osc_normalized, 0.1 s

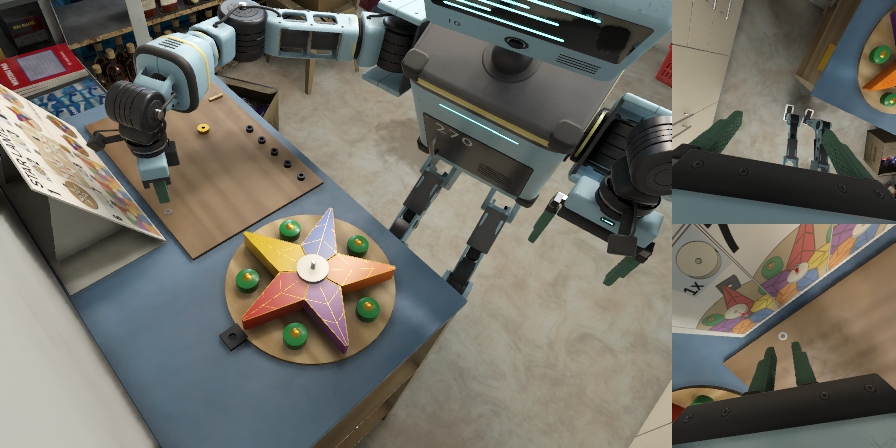R 613 -435 71, 0 0 -100, -56 -83 0, 23. L 377 251 238, 0 0 -100, 0 -100 0, 110. Base. Camera 934 151 784, -53 -30 -79, -59 80 9

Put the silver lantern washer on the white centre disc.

[0.006, 0.002, -0.024, 0.000, 0.000, 0.000, 0.59, 0.000, 0.000, 0.000, 0.000, 0.000, 0.000, -1.00, 0.000, 0.000, 0.000]
